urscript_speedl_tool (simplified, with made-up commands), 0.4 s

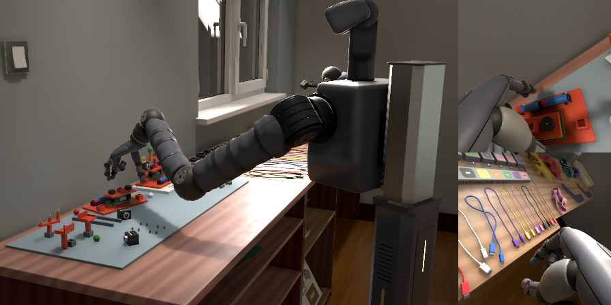R 377 340 2174, 9 100 2, -9 -1 100, 13, tips 15 27 124, 15 66 126, 7 44 74, -10 40 66, -22 39 60. L -322 454 1711, 0 100 0, 94 0 -33, 96, tips 15 11 123, 24 -103 125, 6 -105 125, -10 -40 66, -21 -39 60. Base. Camera 551, 0 21 98, 100 -2 0

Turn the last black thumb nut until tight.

right: speedl(in_tool([0.000, 0.000, 0.000, 0.00, 0.00, 0.00]), a=5)
right: rq_move(223)
right: set_thumb([0.000, 0.000, 0.000])
right: set_index([0.000, 0.000, 0.000])
right: set_middle([0.000, 0.000, 0.000])
right: set_ring([0.000, 0.000, 0.000])
right: set_little([0.000, 0.000, 0.000])
left: speedl(in_tool([0.006, 0.013, 0.024, 0.02, 0.00, -0.42]), a=5)
left: rq_move(91)
left: set_thumb([0.000, -0.039, 0.001])
left: set_index([-0.001, 0.042, 0.001])
left: set_middle([0.000, 0.042, 0.002])
left: set_ring([0.000, 0.000, 0.000])
left: set_little([0.000, 0.000, 0.000])
set_base([0.000, 0.000, 0.000])
